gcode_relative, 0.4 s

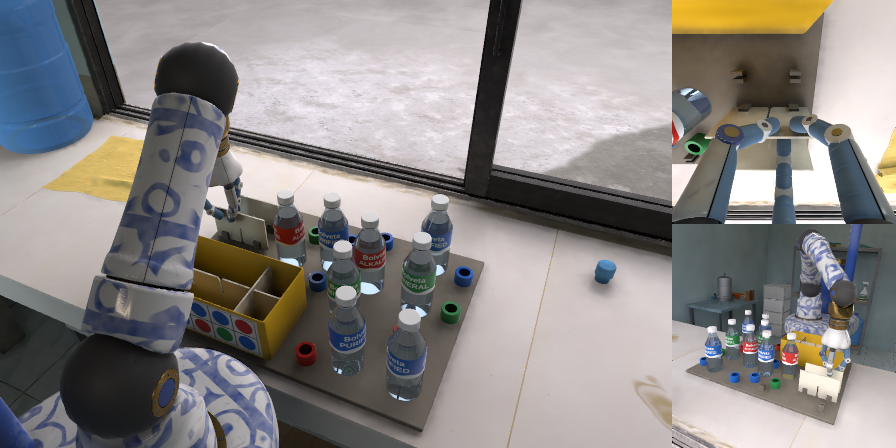R 455 374 86, 0 0 -100, 23 97 0, 15, tips 0 -14 147, 14 8 146, -14 8 147. Base. Camera -18 -388 748, 56 54 -63, 67 -74 -3

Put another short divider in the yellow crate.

G91 G1 X-0.1 Y-0.2 Z-1.4 A0.0 B0.0 C0.0 S0.9
M100 (thumb) 0.0 6.0 0.1
M100 (index) -4.2 -2.2 0.1
M100 (middle) 5.2 -3.4 0.2
